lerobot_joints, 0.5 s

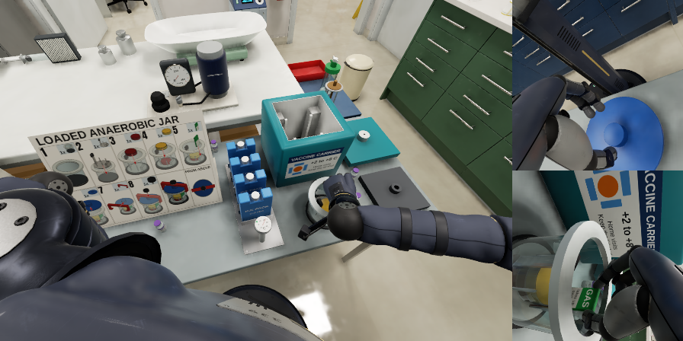R joints 73 26 -113 116 8 -84 57, 492 -72 90, 44 -45 -78, 76 65 5, 16, tips 14 26 124, 15 69 125, 7 45 63, -11 43 56, -22 42 51. L joints 78 122 -125 123 102 -72 -135, 70 426 72, 0 0 -100, 57 82 0, 47, tips 15 -16 124, 24 -78 125, 6 -78 125, -10 -41 66, -22 -39 60. Torso joints 732. Base. Camera 115 30 652, 52 24 -82, 42 -91 0
{"right_j1.pos": 72.9, "right_j2.pos": 25.9, "right_j3.pos": -112.6, "right_j4.pos": 116.1, "right_j5.pos": 7.7, "right_j6.pos": -83.5, "right_j7.pos": 57.4, "right_grip.pos": 17, "right_thumb_x.pos": 14.3, "right_thumb_y.pos": 25.9, "right_thumb_z.pos": 123.8, "right_index_x.pos": 15.2, "right_index_y.pos": 69.3, "right_index_z.pos": 125.4, "right_middle_x.pos": 6.7, "right_middle_y.pos": 44.8, "right_middle_z.pos": 62.8, "right_ring_x.pos": -10.5, "right_ring_y.pos": 42.9, "right_ring_z.pos": 55.7, "right_little_x.pos": -22.0, "right_little_y.pos": 41.8, "right_little_z.pos": 51.3, "left_j1.pos": 77.8, "left_j2.pos": 122.0, "left_j3.pos": -124.7, "left_j4.pos": 123.0, "left_j5.pos": 101.7, "left_j6.pos": -71.7, "left_j7.pos": -134.7, "left_grip.pos": 49, "left_thumb_x.pos": 15.1, "left_thumb_y.pos": -16.2, "left_thumb_z.pos": 124.0, "left_index_x.pos": 23.8, "left_index_y.pos": -77.6, "left_index_z.pos": 124.9, "left_middle_x.pos": 5.9, "left_middle_y.pos": -77.8, "left_middle_z.pos": 124.9, "left_ring_x.pos": -9.8, "left_ring_y.pos": -40.7, "left_ring_z.pos": 66.2, "left_little_x.pos": -21.6, "left_little_y.pos": -39.1, "left_little_z.pos": 60.0, "t1.pos": 731.7, "forward.pos": 0.0, "left.pos": 0.0, "turn_left.pos": 0.0}

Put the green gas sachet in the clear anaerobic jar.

{"right_j1.pos": 71.2, "right_j2.pos": 26.3, "right_j3.pos": -113.2, "right_j4.pos": 114.2, "right_j5.pos": 6.6, "right_j6.pos": -80.8, "right_j7.pos": 59.0, "right_grip.pos": 1, "right_thumb_x.pos": 15.5, "right_thumb_y.pos": 29.7, "right_thumb_z.pos": 123.5, "right_index_x.pos": 15.7, "right_index_y.pos": 65.2, "right_index_z.pos": 124.3, "right_middle_x.pos": 6.7, "right_middle_y.pos": 44.8, "right_middle_z.pos": 62.7, "right_ring_x.pos": -10.3, "right_ring_y.pos": 42.8, "right_ring_z.pos": 55.7, "right_little_x.pos": -21.2, "right_little_y.pos": 40.9, "right_little_z.pos": 52.1, "left_j1.pos": 77.8, "left_j2.pos": 122.0, "left_j3.pos": -124.7, "left_j4.pos": 123.0, "left_j5.pos": 101.8, "left_j6.pos": -71.7, "left_j7.pos": -134.8, "left_grip.pos": 48, "left_thumb_x.pos": 15.2, "left_thumb_y.pos": -16.0, "left_thumb_z.pos": 124.0, "left_index_x.pos": 23.8, "left_index_y.pos": -77.7, "left_index_z.pos": 124.9, "left_middle_x.pos": 5.8, "left_middle_y.pos": -77.9, "left_middle_z.pos": 124.9, "left_ring_x.pos": -9.9, "left_ring_y.pos": -40.8, "left_ring_z.pos": 66.1, "left_little_x.pos": -21.1, "left_little_y.pos": -38.4, "left_little_z.pos": 59.3, "t1.pos": 731.6, "forward.pos": 0.0, "left.pos": 0.0, "turn_left.pos": 0.0}
